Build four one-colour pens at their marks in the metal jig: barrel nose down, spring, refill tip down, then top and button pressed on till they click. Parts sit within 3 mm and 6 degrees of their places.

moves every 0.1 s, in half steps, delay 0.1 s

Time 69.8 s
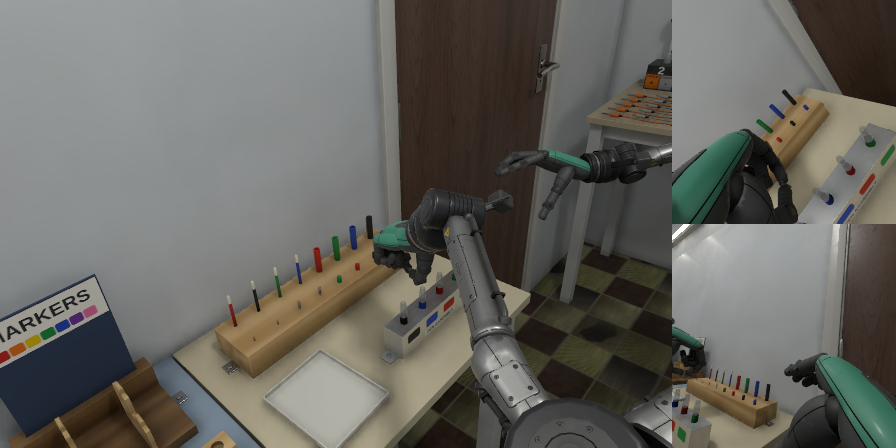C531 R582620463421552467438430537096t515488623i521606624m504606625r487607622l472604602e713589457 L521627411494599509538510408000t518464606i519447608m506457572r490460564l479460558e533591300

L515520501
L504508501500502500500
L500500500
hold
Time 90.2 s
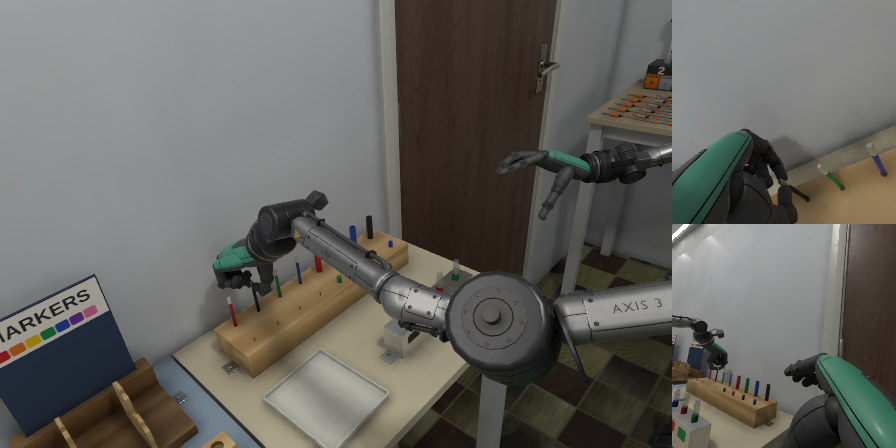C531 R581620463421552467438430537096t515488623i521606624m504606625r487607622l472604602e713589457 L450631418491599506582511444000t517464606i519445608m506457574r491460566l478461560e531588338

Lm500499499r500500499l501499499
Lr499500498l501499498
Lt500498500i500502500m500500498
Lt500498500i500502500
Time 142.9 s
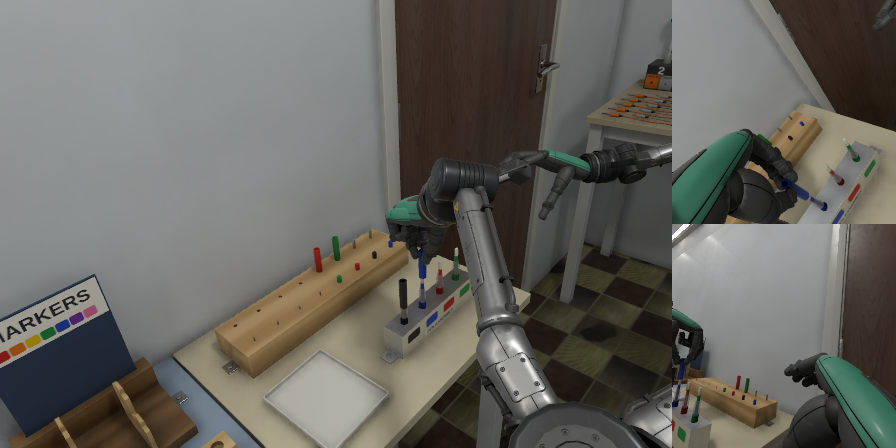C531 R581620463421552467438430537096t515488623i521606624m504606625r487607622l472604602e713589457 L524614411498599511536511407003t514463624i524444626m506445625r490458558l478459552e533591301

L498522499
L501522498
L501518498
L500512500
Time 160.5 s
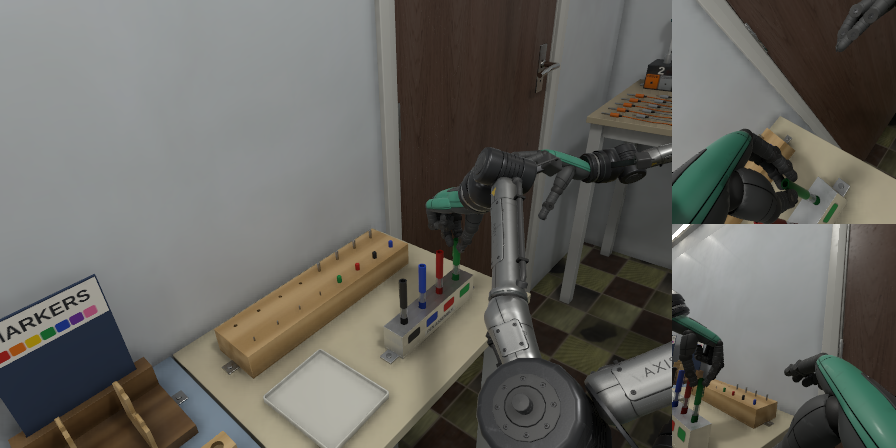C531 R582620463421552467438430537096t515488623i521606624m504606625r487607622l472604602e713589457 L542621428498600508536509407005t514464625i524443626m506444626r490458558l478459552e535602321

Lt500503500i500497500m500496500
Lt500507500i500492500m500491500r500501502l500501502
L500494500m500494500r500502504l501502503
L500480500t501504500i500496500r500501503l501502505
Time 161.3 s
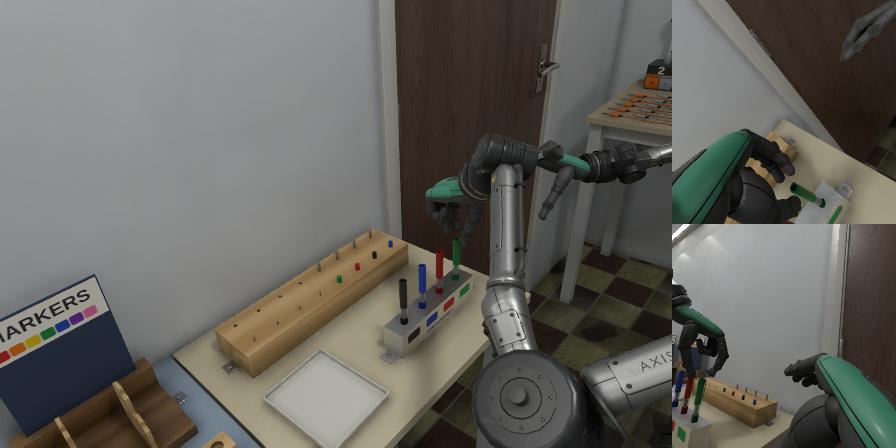C531 R581620463421552467438430537096t515488623i521606624m504606625r487607622l472604602e713589457 L542616428497600508536509407021t515472625i524435626m506435625r490460563l479461558e534600323

Lr500500502l500500501
Lr500499501
Lr500499501
hold
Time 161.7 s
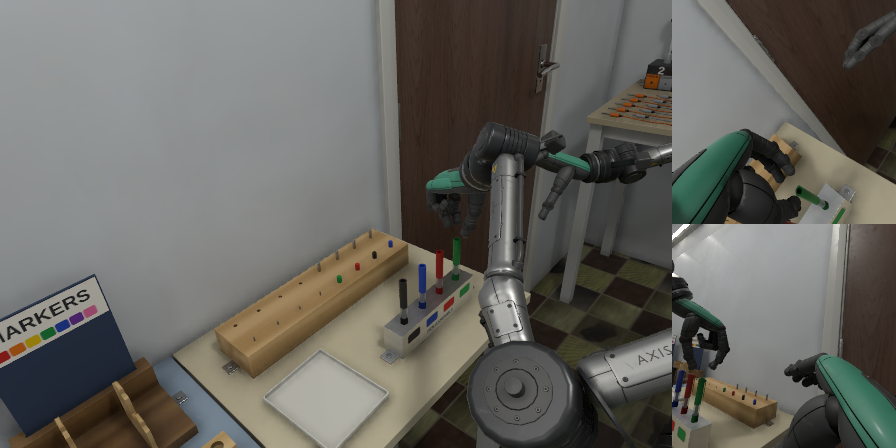C531 R581620463421552467438430537096t515488623i521606624m504606625r487607622l472604602e713589457 L542613428498600508536509407022t515472625i524435626m506435625r490460566l478461559e533598324

Lt515493499i501487501m500495502r500500502
Lt539476491i502463498m501471505r500500517l501502505
Lt548458476i502439484m500439496r497474548l497493529
Lt534446461i501443476m498428481r492422546l488457544
Lt503445456i500461475m497443472r493402515l477424524
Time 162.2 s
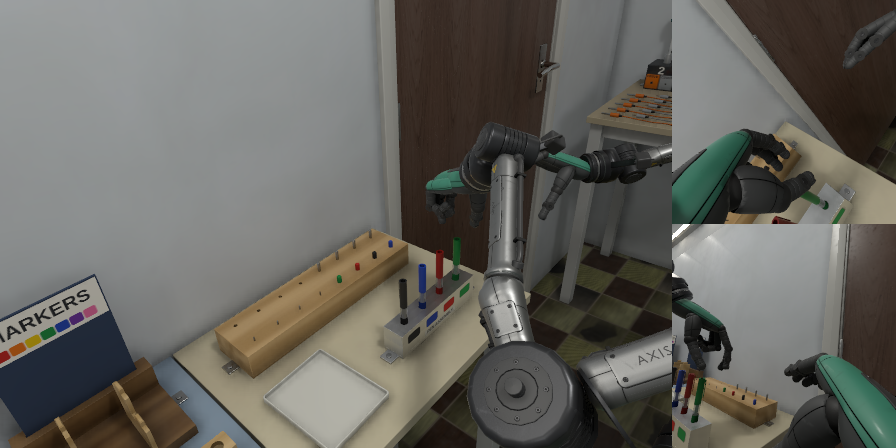C531 R581620463421552467438430537096t515488623i521606624m504606625r487607622l472604602e713589457 L542613428498600508536509407039t562442611i526385619m507389628r488450603l481459579e533598324

Lt489463470r496424483l483428498
Lt491485488i500496496m499493493r500477488l495466489
Lt499502502i497507507m500507506r501497497l501491493
Lt498514510i491538525m499542521r501525514l501506504
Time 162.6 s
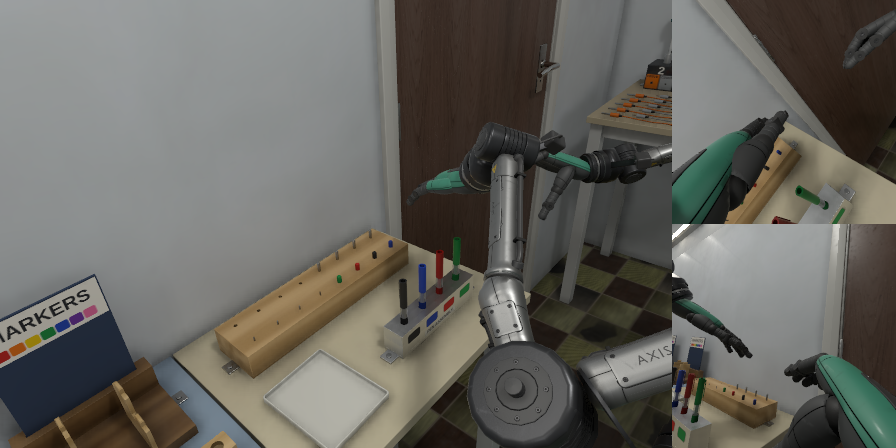C531 R581620463421552467438430537096t515488623i521606624m504606625r487607622l472604602e713589457 L542613428498600508536509407028t559397573i526359600m504348604r483361604l459385593e533598324

Lt489528514i491571527m500588507r504567510l507538511
Lt477539509i496581514m502592469r506590476l515571491
Lt467544497i499552501m503560452r506567450l516565465
Lt476531494r503528456l518531457
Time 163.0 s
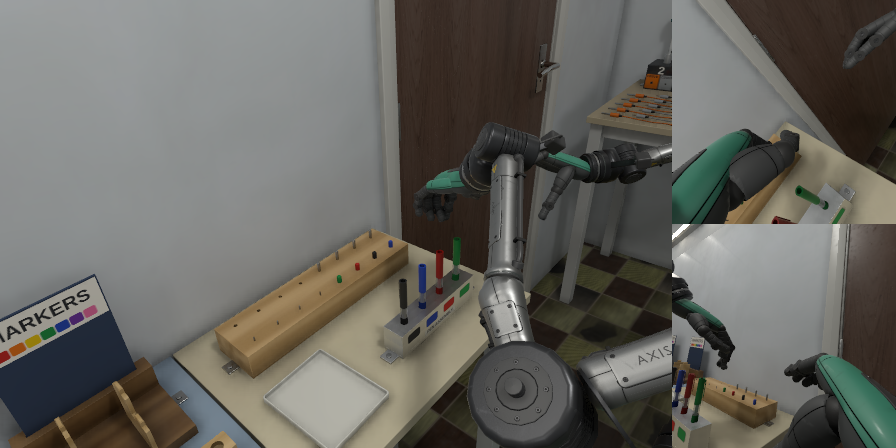C531 R581620463421552467438430537096t515488623i521606624m504606625r487607622l472604602e713589457 L542613428498600508536509407000t547423588i517426629m504437613r487433613l460431603e533598324

Lt487516495i499505499m501504489l506505475
Lt495505498i500503499m500501494r500501493l501500493
L500500500502498501500t496503498i501504499r500499496l500500498
L501502498506490502500r500499497
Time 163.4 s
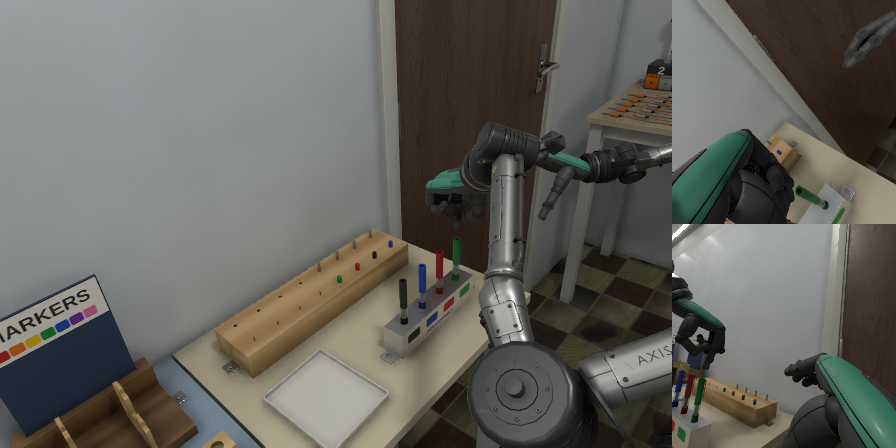C531 R581620463421552467438430537096t515488623i521606624m504606625r487607622l472604602e713589457 L542613428498600508536509407000t524453582i517449625m506456577r490461569l478461561e533598324

L501506498511478506500
L501512498514466509500i500501500
L503514497517462512500
L503514497514470509500
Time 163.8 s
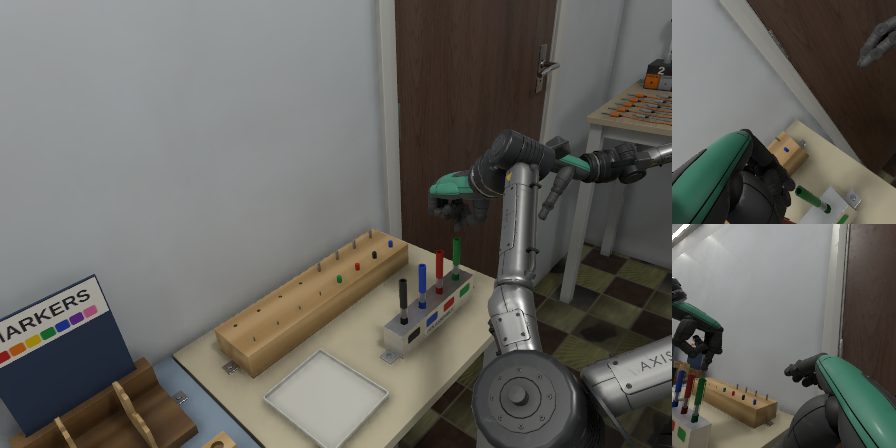C531 R581620463421552467438430537096t515488623i521606624m504606625r487607622l472604602e713589457 L542614428492599514549516414000t521456580i518452625m506456574r490460566l478461560e535601323

L503512499509484505500
L500514500503494503500
L500514500
L498518499
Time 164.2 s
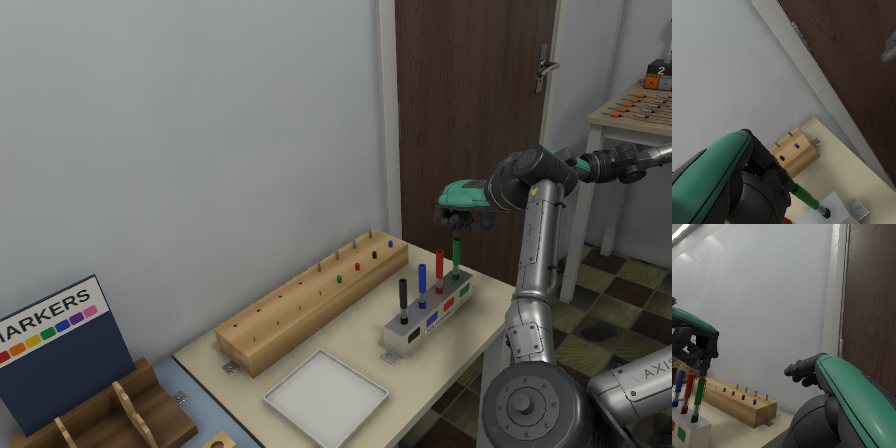C531 R581620463421552467438430537096t515488623i521606624m504606625r487607622l472604602e713589457 L542618427485597520560525424000t521456580i517452625m506456574r490460566l478461560e537605322

L498524499
L498532499
L499536497
L499538497i500503499
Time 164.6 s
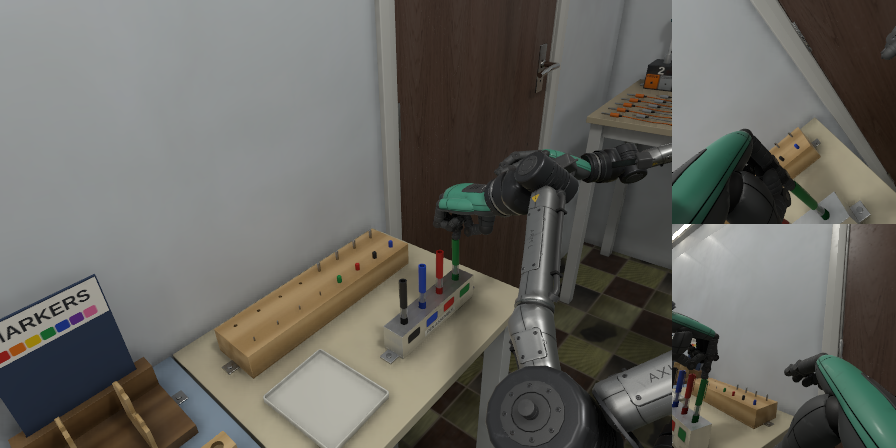C531 R582620463421552467438430537096t515488623i521606624m504606625r487607622l472604602e713589457 L542618428484596522559527424000t521456580i517450625m506456574r490460566l478461560e538605321

L497534497
L496522499i501505498
L496508499i501507498
L496496499i501506498
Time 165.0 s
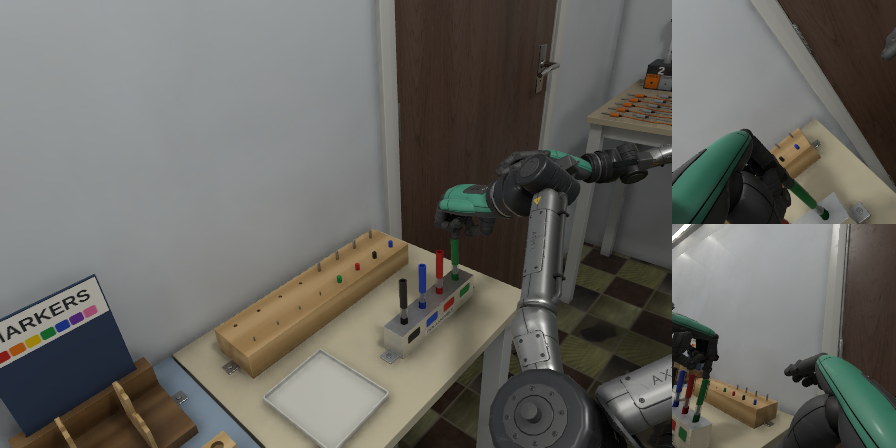C531 R582620462421552467438430537096t515488623i521606624m504606625r487607622l472604602e713589457 L542618428483596522559528424000t521456580i517448626m506456574r490460566l478461560e538605321

L495486496
L481480483i500503499
L465484467i500499500
L457498459e488474445
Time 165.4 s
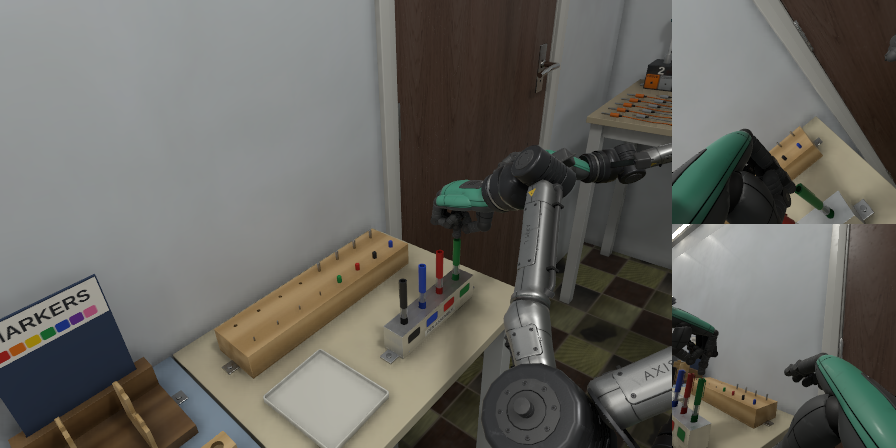C531 R581620463421552467438430537096t515488623i521606624m504606625r487607622l472604602e713589457 L540616426484597520560525424000t521456580i518455624m506456574r490460566l478461560e537604321

L460510463
L474514478
L492516493
L500518500
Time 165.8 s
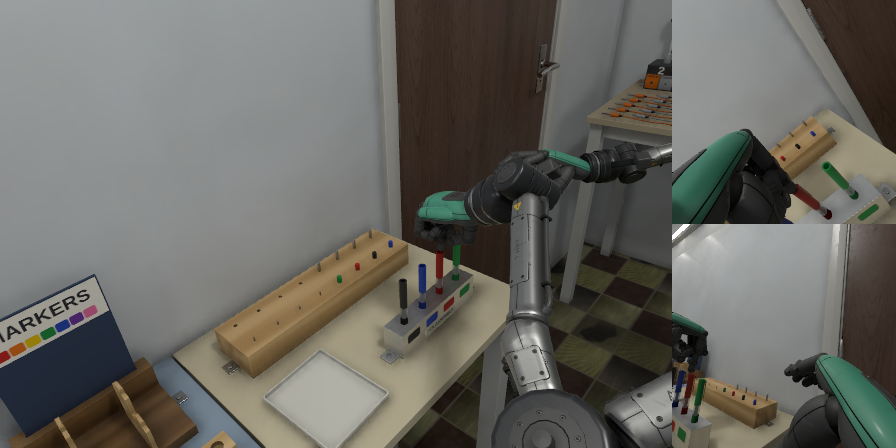C531 R581620463421552467438430537096t515488623i521606624m504606625r487607622l472604602e713589457 L532617419485597520560525424000t521456580i518455623m506456574r490460566l478461560e535600310

L502522501
L503530499
L501536498
L501536498
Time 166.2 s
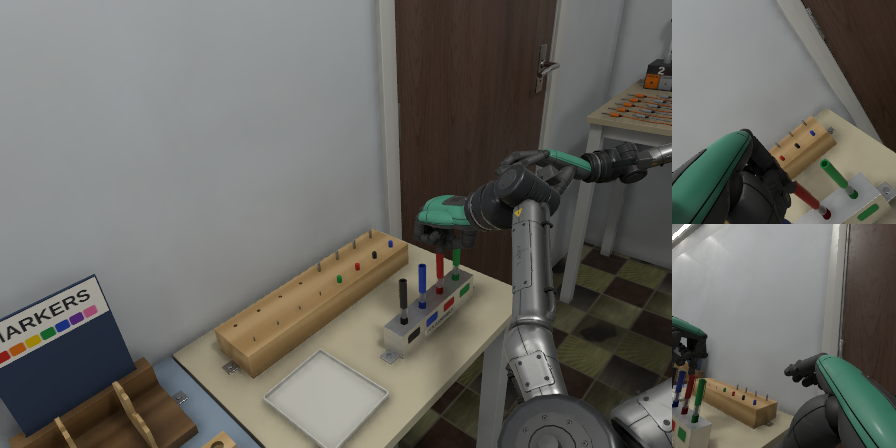C531 R582620462421552467438430537096t515488623i521606624m504606625r487607622l472604602e713589457 L532619419483596521559527424000t521456580i518455624m506456574r490460566l478461560e536601309

L500534500i500498501
L500522500
L498508499i499497501
L498496499i499497501
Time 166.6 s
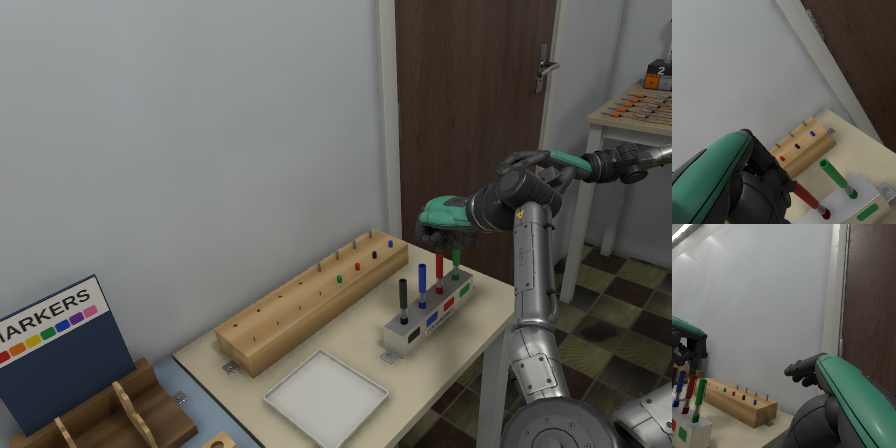C531 R582620463421552467438430537096t515488623i521606624m504606625r487607622l472604602e713589457 L532618419484596521559527424000t521456580i517452625m506456574r490460566l478461560e536601309

L499486502
L500484500
Li500501500
hold
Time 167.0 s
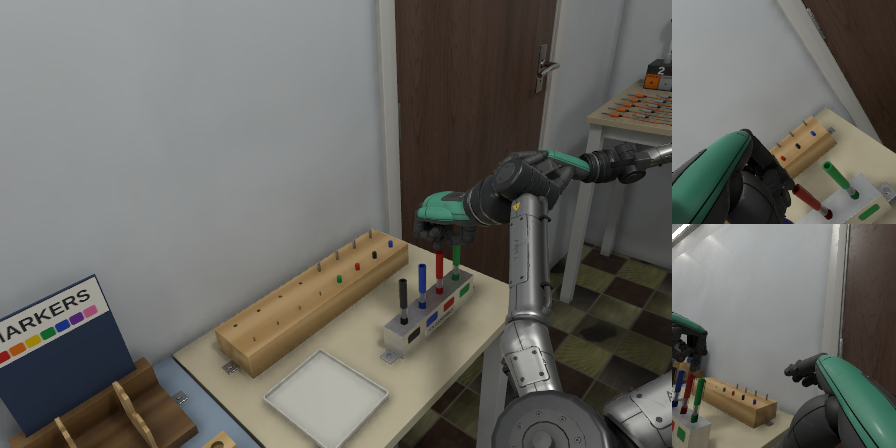C531 R581620463421552467438430537096t515488623i521606624m504606625r487607622l472604602e713589457 L532616419485597520560525424000t521456580i517450625m506456574r490460566l478461560e535600310

Li500502499
L498498499
L492486493
L483476483500498500500
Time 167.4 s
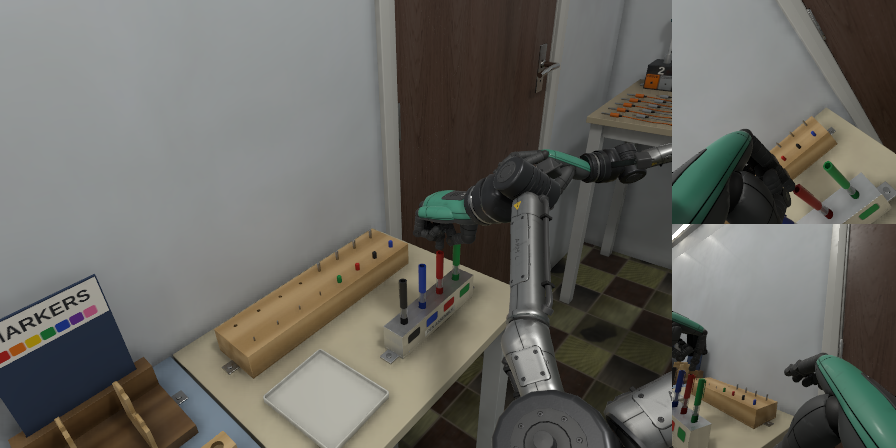C531 R581620463421552467438430537096t515488623i521606624m504606625r487607622l472604602e713589457 L532616419485597519560525424000t521456580i517452624m506456574r490460566l478461560e535600310

L464482468
L453498458
L465516467499500497500
L483528481
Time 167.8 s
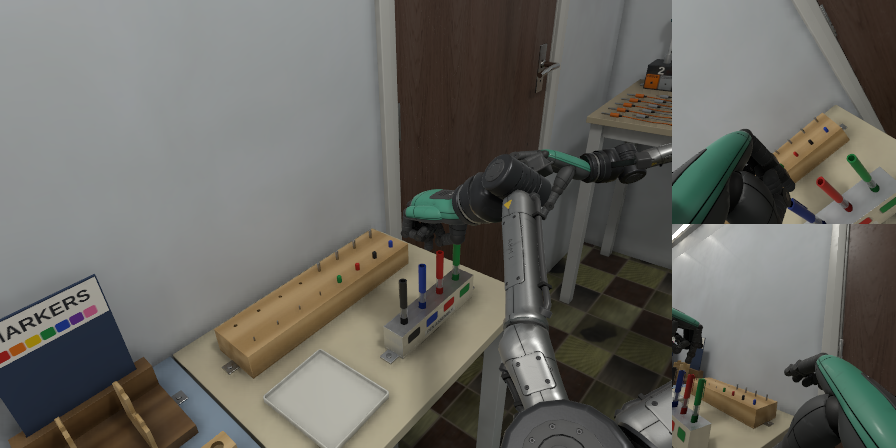C531 R582620463421552467438430537096t515488623i521606624m504606625r487607622l472604602e713589457 L526613413484597519560525424000t521456580i517452624m506456574r490460566l478461560e535595303

L494526494
L498520499
L500518500
L501524498i499497501e501500496
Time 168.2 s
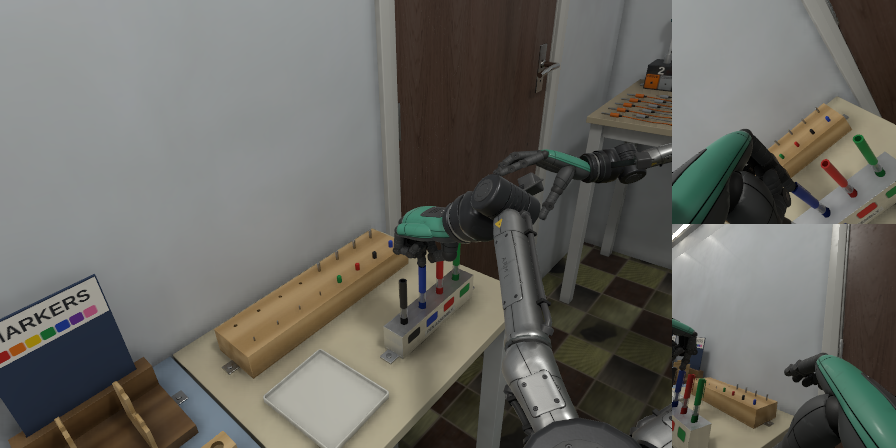C531 R582620463421552467438430537096t515488623i521606624m504606625r487607622l472604602e713589457 L523618410485597519560524424000t521456580i517452624m506456574r490460566l478461560e535595299

L501532498e502502494
L499540497i500498501e504506495
hold
L498536499i500501500
